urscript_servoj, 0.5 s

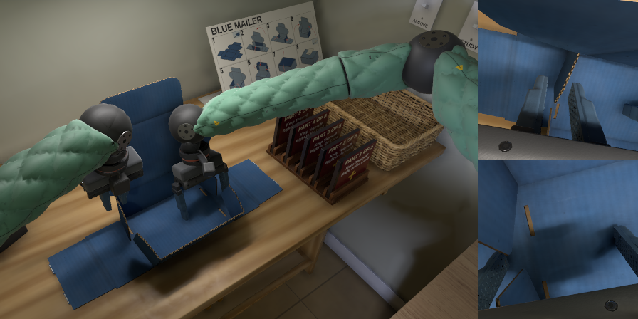R joints 99 31 -117 91 -67 79 -130, 775 -129 17, -32 -1 -95, -4 100 0, 110. L joints 87 34 -89 100 80 -87 68, 813 72 114, 14 1 -99, 3 -100 0, 23. Torso joints 600. Base. Camera 243 228 751, 57 -48 -67, -59 -80 7
servoj([1.7212, 0.5392, -2.0382, 1.5836, -1.1721, 1.3815, -2.2653]) # right
rq_move(1) # right
servoj([1.5254, 0.5929, -1.5554, 1.7469, 1.3944, -1.5118, 1.1926]) # left
rq_move(201) # left
set_torso([0.600])
set_base([0.000, 0.000, 0.0000])

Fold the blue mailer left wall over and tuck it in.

servoj([1.7095, 0.5373, -2.0439, 1.5816, -1.1777, 1.3684, -2.2596]) # right
servoj([1.4891, 0.7565, -1.5551, 1.8248, 1.4820, -1.5001, 1.0634]) # left
rq_move(32) # left
set_torso([0.598])
set_base([0.000, 0.000, -0.0010])
